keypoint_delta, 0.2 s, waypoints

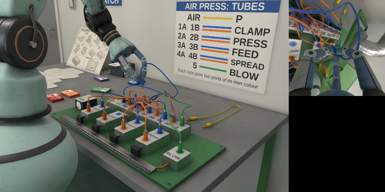R -14 224 825, 59 72 -37, 43 -67 -61, 11, tips 0 -21 146, 10 1 144, -10 3 144. Base. Camera 406, 0 34 94, 100 0 0

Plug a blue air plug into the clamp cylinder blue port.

R451511501508494500502508518t500500500i490500495m511498495 B500500500
